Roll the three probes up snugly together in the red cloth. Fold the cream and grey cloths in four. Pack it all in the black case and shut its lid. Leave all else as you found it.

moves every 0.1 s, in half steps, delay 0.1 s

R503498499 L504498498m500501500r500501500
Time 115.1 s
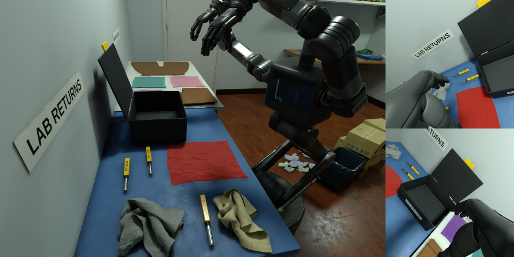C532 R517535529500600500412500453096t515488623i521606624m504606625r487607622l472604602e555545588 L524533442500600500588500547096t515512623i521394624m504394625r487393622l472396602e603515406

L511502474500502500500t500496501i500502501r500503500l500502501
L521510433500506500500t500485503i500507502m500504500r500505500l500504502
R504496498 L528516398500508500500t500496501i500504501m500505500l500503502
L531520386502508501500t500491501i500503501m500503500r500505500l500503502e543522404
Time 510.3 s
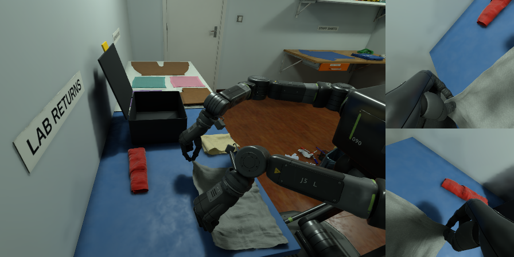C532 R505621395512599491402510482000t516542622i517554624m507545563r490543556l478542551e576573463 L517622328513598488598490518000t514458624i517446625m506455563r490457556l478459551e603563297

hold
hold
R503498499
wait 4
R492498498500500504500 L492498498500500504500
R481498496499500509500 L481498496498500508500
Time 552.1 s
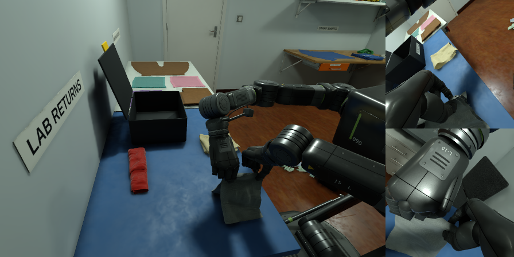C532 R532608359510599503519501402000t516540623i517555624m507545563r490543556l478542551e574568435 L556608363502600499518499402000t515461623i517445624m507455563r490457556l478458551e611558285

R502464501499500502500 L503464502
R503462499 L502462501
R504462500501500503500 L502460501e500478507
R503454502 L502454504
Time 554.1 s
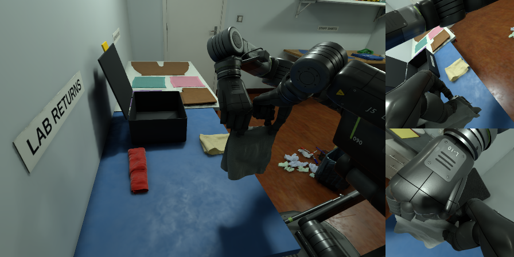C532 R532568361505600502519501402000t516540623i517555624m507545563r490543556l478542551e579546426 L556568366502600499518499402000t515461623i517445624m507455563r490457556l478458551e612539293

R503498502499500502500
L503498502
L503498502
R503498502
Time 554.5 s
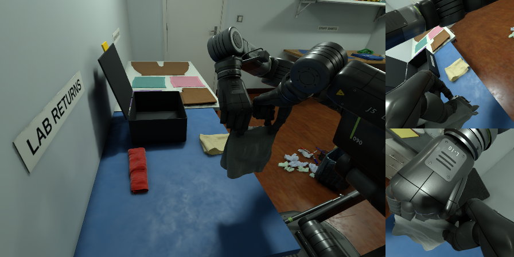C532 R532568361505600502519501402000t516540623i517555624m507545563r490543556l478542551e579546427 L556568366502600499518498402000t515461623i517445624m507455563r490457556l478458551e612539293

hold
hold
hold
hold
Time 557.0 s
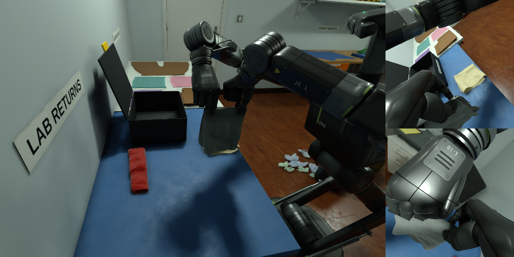C532 R515567390504600502519501402000t516540623i517555624m507545563r490543556l478542551e563546455 L539568395501600499518499402000t515461623i517445624m507455563r490457556l478458551e597539319

L491506507 B523434499
B525432499
B526430500
B526429500
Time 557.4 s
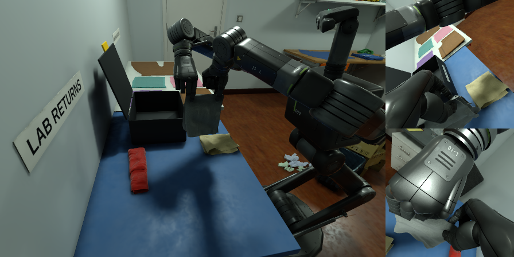C532 R499568417505600502518501402000t516540623i517555624m507545563r490543556l478542551e549547479 L523568421502600499518498402000t515461623i517445624m507455563r490457556l478458551e581539345

B525431500
B524433499
B524435500
B523437500
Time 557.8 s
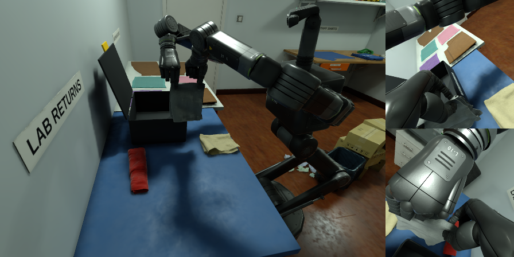C532 R486568440505600502518501402000t516540623i517555624m507545563r490543556l478542551e533546505 L509568445502600498518498402000t515461623i517445624m507455563r490457556l478458551e566539371

B521441500
B519447499
B518452499
B515459500
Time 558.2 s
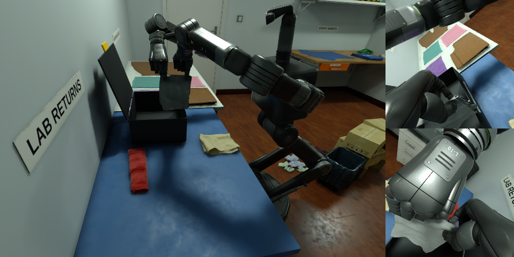C532 R471568466505600502518501402000t516540623i517555624m507545563r490543556l478542551e520547528 L495568470502600498518498402000t515461623i517445624m507455563r490457556l478458551e552539394

B513465500
B510472500
B507479500
B504488500
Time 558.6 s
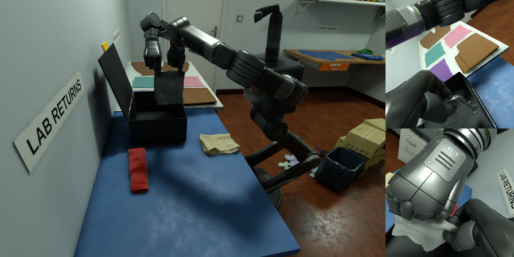C532 R463568478505600502518501402000t516540623i517555624m507545563r490543556l478542551e512546542 L487568482502600498518498402000t515461623i517445624m507455563r490457556l478458551e544539407

hold
hold
hold
hold
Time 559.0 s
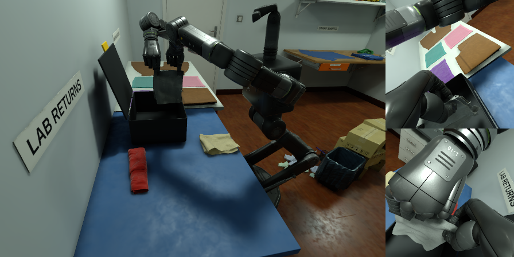C532 R463568479505600502518501402000t516540623i517555624m507545563r490543556l478542551e510546545 L487568483502600499518498402000t515461623i517445624m507455563r490457556l478458551e543539410

hold
hold
hold
hold
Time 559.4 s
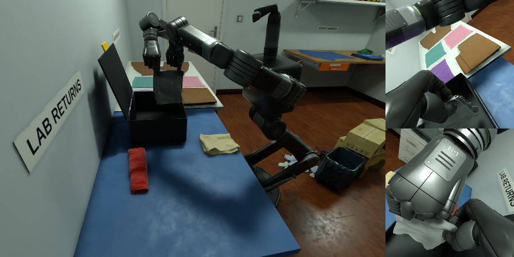C532 R462568480505600502518501402000t516540623i517555624m507545563r490543556l478542551e510547545 L486568484502600499518498402000t515461623i517445624m507455563r490457556l478458551e542539410

hold
hold
hold
hold
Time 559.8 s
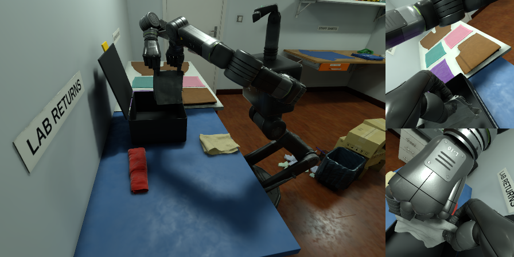C532 R463568479505600502518501402000t516540623i517555624m507545563r490543556l478542551e510547545 L486568484502600499518498402000t515461623i517445624m507455563r490457556l478458551e542539410

R500500516 L498500515
R495502532 L493500531
R492502542499500502500 L490502541
R491502543 L491502543
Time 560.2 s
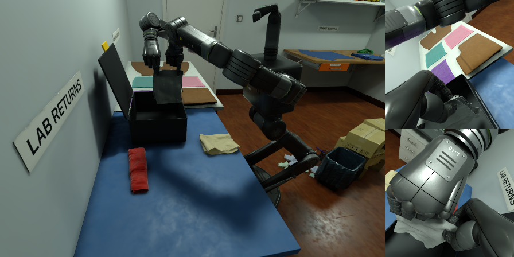C532 R462568483505600502518501402000t516540623i517555624m507545563r490543556l478542551e510547547 L485569487502600499518498402000t515461623i517445624m507455563r490457556l478458551e541539412

R493502540 L490502541501500498500
R493502540 L493502540
R494500538501500503500 L491502539
R493500540 L491500539e486494538
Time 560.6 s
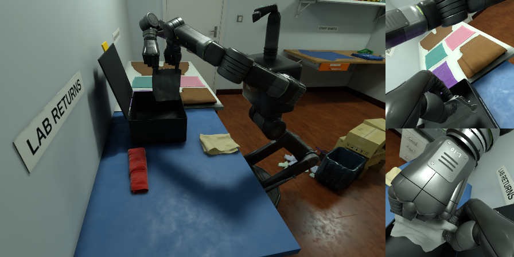C532 R459569491504600501518501402000t516540623i517555624m507545563r490543556l478542551e508548553 L483570495503600499518498402000t515461623i517445624m507455563r490457556l478458551e538540419

R493502540 L491500539
R491502539499500502500 L491500539
R492502537 L491502539
R492502537 L489502538
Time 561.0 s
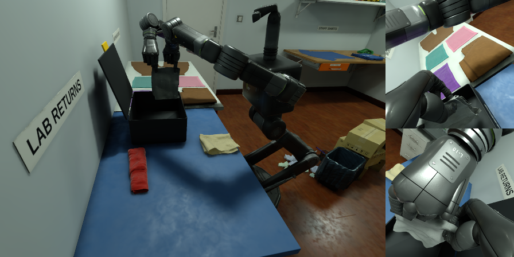C532 R457570498502600501518501402000t516540623i517555624m507545563r490543556l478542551e508549559 L481570503503600499518498402000t515461623i517445624m507455563r490457556l478458551e535539426

R494502538 L492502537501500498500
R494504538e502500520 L492504537
R494514534 L495514532
R497524528501500503500 L497524528
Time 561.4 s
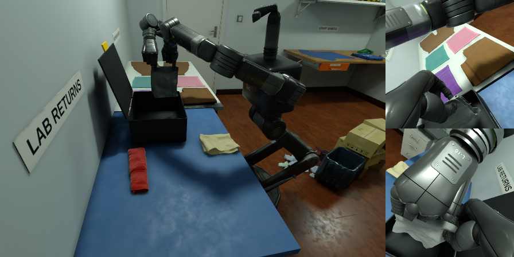C532 R455571506502600501518501402000t516540623i517555624m507545563r490543556l478542551e508550564 L478571510504600499518499402000t515461623i517445624m507455563r490457556l478458551e533540434

R499534525 L497534524
R497534524 L497534524
R497534524 L497534524
R498532522 L498534522e493514517
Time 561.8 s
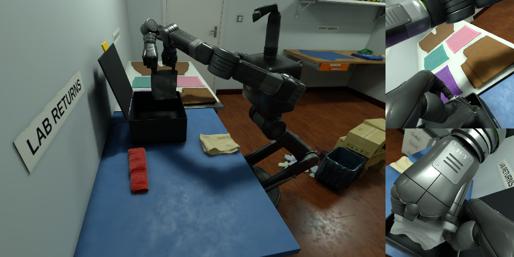C532 R454577511501600501518501402000t516540623i517555624m507545563r490543556l478542551e508554570 L477577515504600499518499402000t515461623i517445624m507455563r490457556l478458551e531543437

R501536514 L500536516e493514512
R502540508 L502538508
R503540502 L503540502
R503542502 L503542499
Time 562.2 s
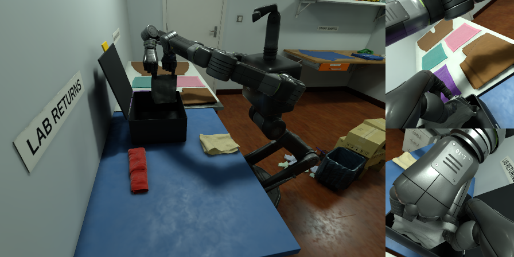C532 R453585514501600501518501402000t516540623i517555624m507545563r490543556l478542551e507559575 L477585519504600499518498402000t515461623i517445624m507455563r490457556l478458551e530546439

R503542502 L502542501
R502542504e500518512 L501542503
R501542503 L502542504
R501538503 L503540502
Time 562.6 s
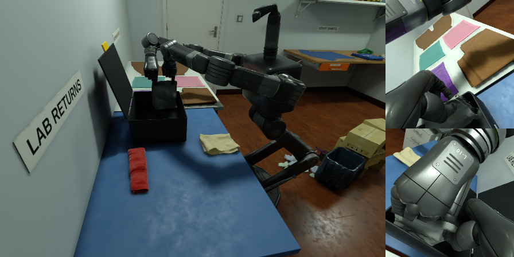C532 R453594515501600501518501402000t516540623i517555624m507545563r490543556l478542551e507563578 L477594519504600499518499402000t515461623i517445624m507455563r490457556l478458551e528550438

R503526499 L503526499e497510501
hold
hold
hold
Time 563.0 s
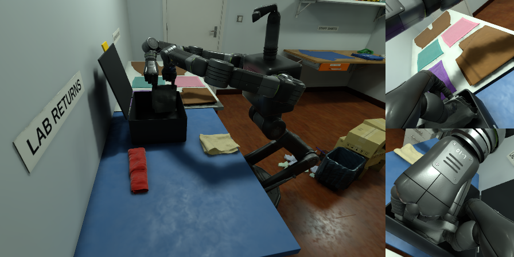C532 R453599515501600501518501402000t516540623i517555624m507545563r490543556l478542551e507566579 L477599520504600499518499402000t515461623i517445624m507455563r490457556l478458551e528552438

hold
hold
hold
R505496496 L504496498
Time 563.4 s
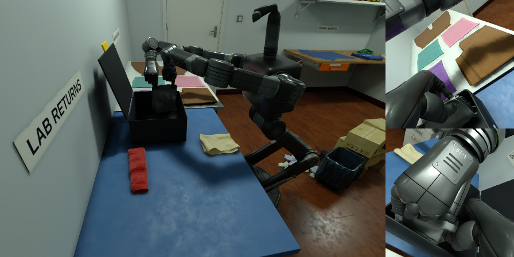C532 R453599515501600501518501402000t516540623i517555624m507545563r490543556l478542551e507566579 L477599520504600499518499402000t515461623i517445624m507455563r490457556l478458551e528552438

hold
hold
hold
hold
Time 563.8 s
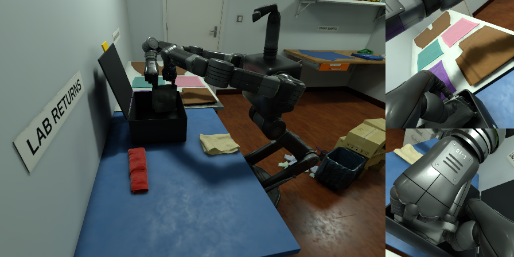C532 R453599515501600501518501402000t516540623i517555624m507545563r490543556l478542551e507566579 L477599519504600499518499402000t515461623i517445624m507455563r490457556l478458551e528552438

hold
hold
hold
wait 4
R502500497509500501500 L502500497504500500500
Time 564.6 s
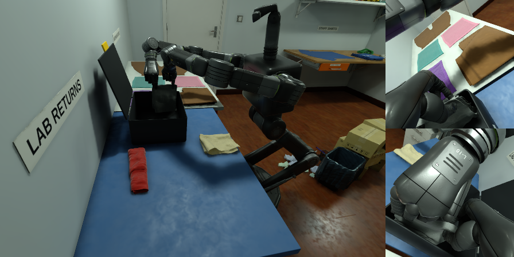C532 R453599515501600501518501402000t516540623i517555624m507545563r490543556l478542551e507566579 L477599519504600499518499402000t515461623i517445624m507455563r490457556l478458551e528552438

R502502497519500504500 L502502497511500502500
R503502495525500505500 L502502497514500504500
R503502495526500506500 L503502495514500504500
R505502496527500505500 L504502498514500504500
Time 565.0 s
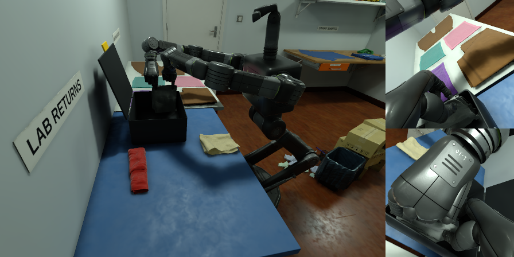C532 R453600515499599513518513402000t516540623i517555624m507545563r490543556l478542551e507564576 L477599519502600506518505402000t515461623i517445624m507455563r490457556l478458551e528554435

R504502498526500504500 L503504499513500501500
R504504498526500504500 L503504499513500501500
R502504497525500505500 L504502498514500504500
R503504495526500506500 L502502497514500504500
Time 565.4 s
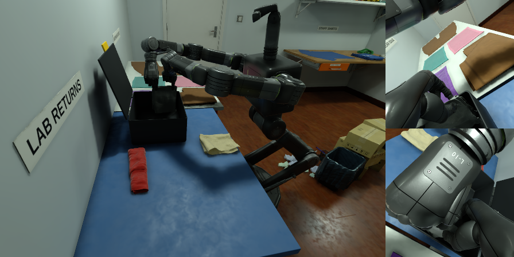C532 R453601515497595530517530406000t516540623i517555624m507545563r490543556l478542551e506561571 L477600520501599515518514403000t515461623i517445624m507455563r490457556l478458551e528558431

R503504495526500506500 L502502497514500504500
R505502496525500505500 L503504499513500501500
R504504498523500504500 L503504499512500503500
R504502498515500502500 L503502499509500501500
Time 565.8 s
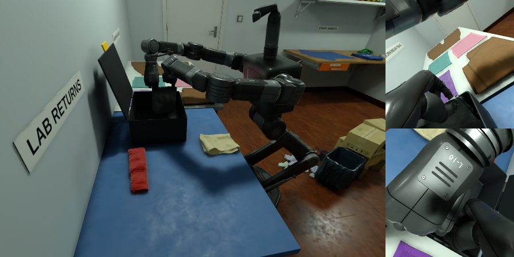C532 R453601515493589546516546413000t516540623i517555624m507545563r490543556l478542551e506558565 L477601520499597524517523404000t515461623i517445624m507455563r490457556l478458551e529563426

R503500499
R503496499502500501500
hold
hold
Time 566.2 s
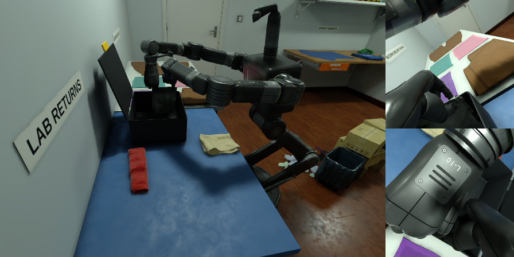C532 R453602515493586550515551415000t516540623i517555624m507545563r490543556l478542551e506558562 L477602520499596526517526405000t515461623i517445624m507455563r490457556l478458551e529565425

hold
hold
hold
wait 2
R502502504e500496500 L502500504
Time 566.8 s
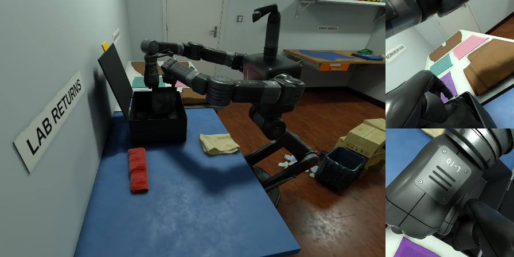C532 R453602515492586550515551415000t516540623i517555624m507545563r490543556l478542551e506558562 L477602520499596526517526405000t515461623i517445624m507455563r490457556l478458551e529565425

R501504505 L501502505
R502506508 L500506507
R502504504 L501504505
R503504495498500499500 L505504496e502498497
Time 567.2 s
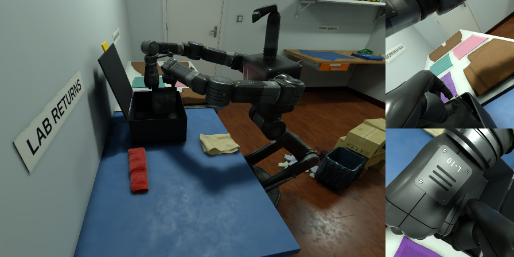C532 R453603516492586550515551415000t516540623i517555624m507545563r490543556l478542551e506557563 L476603521499596526517526405000t515461623i517445624m507455563r490457556l478458551e529565426

R505502484 L506502482
R507502476497500501500 L506502474
R509502473497500501500 L507502472
R508502475496500500500 L508502475
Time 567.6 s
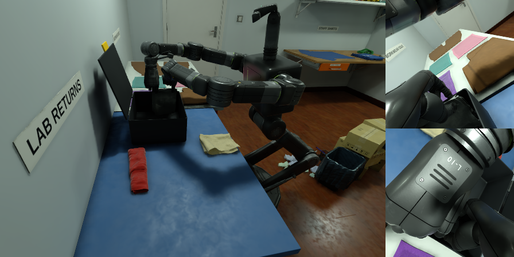C532 R454604513493587549516549414000t516540623i517555624m507545563r490543556l478542551e506558562 L477604518499596526517526405000t515461623i517445624m507455563r490457556l478458551e529565424

R508502475 L506502474
R506504474496500500500 L506506474
R506508474 L507508472
R506510474496500500500 L509510473497500501500
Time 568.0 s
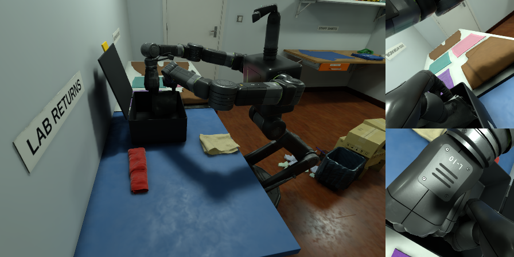C532 R455605508493588547516547413000t516540623i517555624m507545563r490543556l478542551e506559559 L478605513499596526517526405000t515461623i517445624m507455563r490457556l478458551e531566419

R508510475 L507510472
R508510475496500500500 L508510475
R508510475 L506512474498500499500e507504483
R506514474 L505514475e509502485
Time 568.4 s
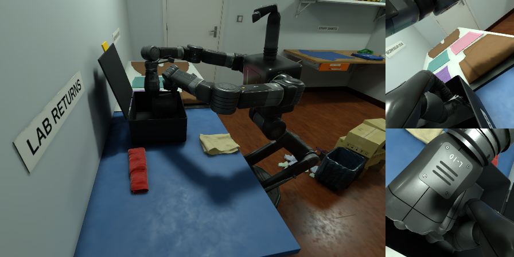C532 R456608503493589545516545412000t516540623i517555624m507545563r490543556l478542551e506561557 L479607508499597525517525405000t515461623i517445624m507455563r490457556l478458551e533568415

R506516474497500501500 L505516475497500501500e509504485
R508518475496500500500 L508518475497500501500
R507518476 L507520476497500498500
R507518476 L505518475497500498500
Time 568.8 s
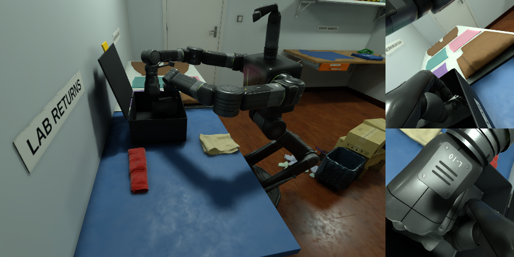C532 R457611498494590543516543411000t516540623i517555624m507545563r490543556l478542551e506562554 L480611503499597524517524404000t515461623i517445624m507455563r490457556l478458551e534568411

R507518476498500499500 L505518475
R507518476496500500500 L507518476497500501500
R506516478 L507516476
R505510487 L505508487
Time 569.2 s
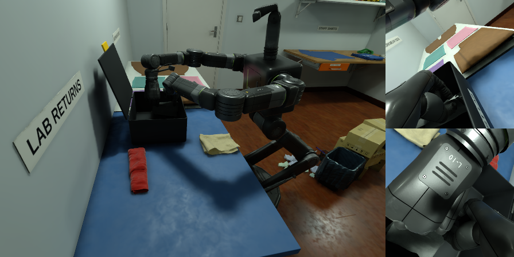C532 R457615493494591541516541410000t516540623i517555624m507545563r490543556l478542551e506565550 L481615498499598522518522404000t515461623i517445624m507455563r490457556l478458551e536570408

L503502495
hold
L502498501
hold
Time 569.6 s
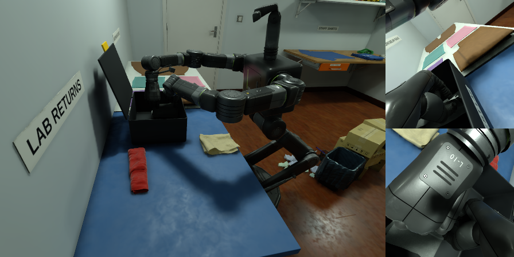C532 R458616492494591541516541410000t516540623i517555624m507545563r490543556l478542551e506566549 L481616496499598522518522404000t515461623i517445624m507455563r490457556l478458551e537571407

hold
hold
R502498504 L501498503
hold
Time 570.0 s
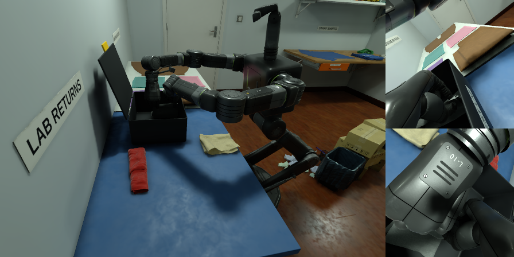C532 R458616492494591541516541410000t516540623i517555624m507545563r490543556l478542551e506566549 L481616496500598522518521404000t515461623i517445624m507455563r490457556l478458551e537571407

hold
hold
R503498499 L504498500
R504500498 L504502498
R503504495 L503504495497500501500
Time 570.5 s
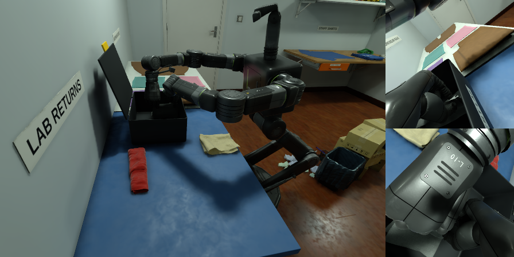C532 R458616492494591541516541410000t516540623i517555624m507545563r490543556l478542551e506566550 L481616497500598522518521404000t515461623i517445624m507455563r490457556l478458551e537571407

R504508493 L502506492
R504508493498500499500 L504506493
R504506493 L505508491498500499500
R504506493 L504508493
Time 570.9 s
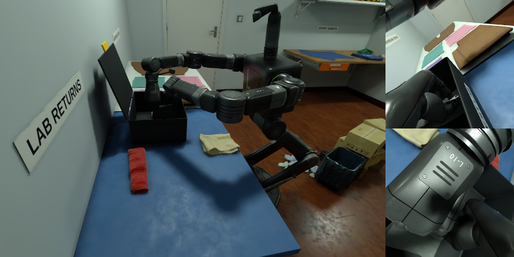C532 R458618491494591541516541410000t516540623i517555624m507545563r490543556l478542551e506567549 L481618495499598521518520404000t515461623i517445624m507455563r490457556l478458551e537572406

R504506493 L502506492
R504508493 L504506493
R504508493 L504506493498500499500
R505508491497500501500 L504508493
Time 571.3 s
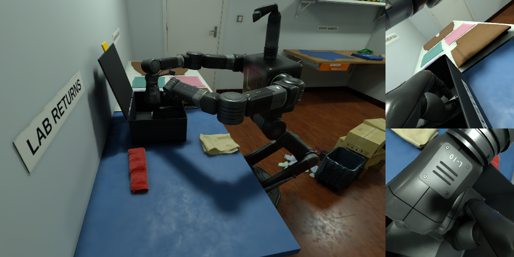C532 R458620489495591540516541410000t516540623i517555624m507545563r490543556l478542551e506568547 L481620493500598520518520404000t515461623i517445624m507455563r490457556l478458551e538573406

R504506493 L502508492497500501500
R504506493 L504508493
R504506493 L504506493e502496497
R504506493 L504508493498500499500e501498498
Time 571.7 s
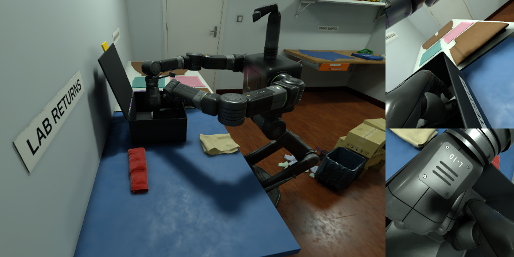C532 R458622487495592539516540410000t516540623i517555624m507545563r490543556l478542551e506569547 L482621492500598519518518403000t515461623i517445624m507455563r490457556l478458551e538573405

R503506495 L502506492
R503508495498500499500 L502508492
R504508493 L502506492497500501500
R505508491 L504506493
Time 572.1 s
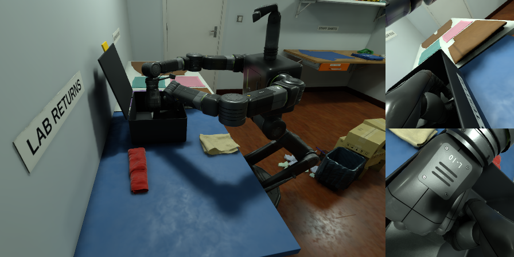C532 R459623486495592539516539410000t516540623i517555624m507545563r490543556l478542551e506570545 L482623490500598518518518403000t515461623i517445624m507455563r490457556l478458551e539573404

R505506491 L503506495
R504506493499500502500 L504508493498500499500
R503506495 L504508493
R503508495 L504508493
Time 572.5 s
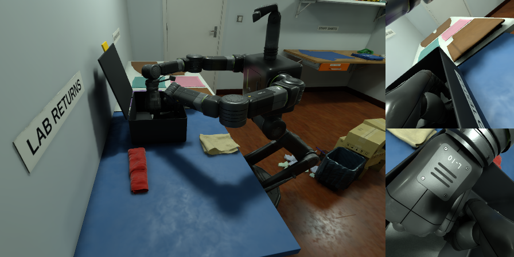C532 R459625484495592538516539409000t516540623i517555624m507545563r490543556l478542551e506571544 L482625488500599517518516403000t515461623i517445624m507455563r490457556l478458551e539574403

R503508495498500499500 L503508495
R504508493e503500488 L503508495
R503508495 L501506494497500501500
R504506493 L504506493
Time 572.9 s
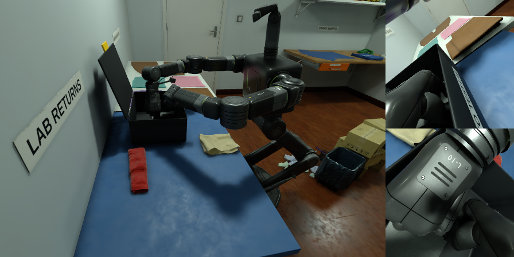C532 R459627483495593538517538409000t516540623i517555624m507545563r490543556l478542551e507572543 L483627487501599516518516403000t515461623i517445624m507455563r490457556l478458551e540575403

R504508493 L504508493
R504508493 L504510493
R503508495 L503508495498500499500
R503508495 L503508495
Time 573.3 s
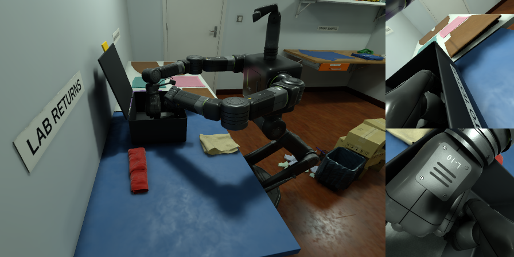C532 R460629481495593538517538409000t516540623i517555624m507545563r490543556l478542551e507572541 L483629485501599515518515403000t515461623i517445624m507455563r490457556l478458551e540575402

R503508495 L503508495
R505508496 L503508495
R506508494 L501508494497500501500
R504508493 L503508495
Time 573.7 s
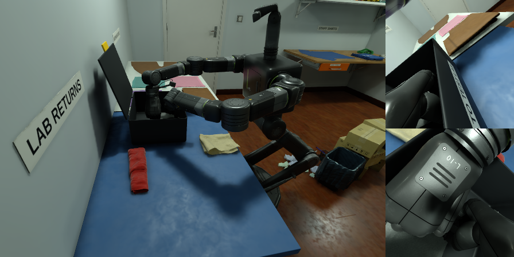C532 R460631480495593538517538409000t516540623i517555624m507545563r490543556l478542551e507574539 L483631484501599515518514403000t515461623i517445624m507455563r490457556l478458551e541576401

R503508495 L504508493
R503508495 L504508493
R503508495 L504508493498500499500
R503506495 L502506497
